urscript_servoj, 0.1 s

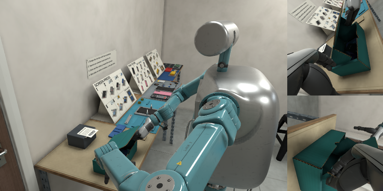R joints 49 34 -84 122 -5 -50 -8, 437 -7 93, 83 0 -56, -2 100 -2, 0, tips 16 36 123, 21 48 124, 5 50 122. L joints 62 76 -77 117 84 -31 -24, 439 261 112, 17 -5 -98, -54 83 -14, 90, tips 15 6 124, 22 -100 125, 4 -99 125. Torso joints 342. Base. Camera 109 790 702, 29 -87 -39, -95 -33 3
servoj([0.8548, 0.6001, -1.4674, 2.1278, -0.0807, -0.8680, -0.1405]) # right
rq_move(255) # right
set_thumb([0.016, 0.036, 0.123]) # right
set_index([0.021, 0.048, 0.124]) # right
set_middle([0.005, 0.050, 0.122]) # right
servoj([1.0746, 1.3198, -1.3436, 2.0341, 1.4619, -0.5410, -0.4106]) # left
rq_move(15) # left
set_thumb([0.015, 0.006, 0.124]) # left
set_index([0.022, -0.100, 0.125]) # left
set_middle([0.004, -0.099, 0.125]) # left
set_torso([0.342])
set_base([0.000, 0.000, 0.0000])

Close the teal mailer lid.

servoj([0.8570, 0.6002, -1.4686, 2.1243, -0.0777, -0.8654, -0.1423]) # right
set_thumb([0.014, 0.055, 0.115]) # right
set_index([0.019, 0.032, 0.116]) # right
set_middle([0.005, 0.048, 0.121]) # right
servoj([1.1129, 1.2316, -1.3161, 1.9068, 1.5687, -0.6601, -0.2468]) # left
set_index([0.021, -0.100, 0.125]) # left
set_middle([0.005, -0.099, 0.125]) # left
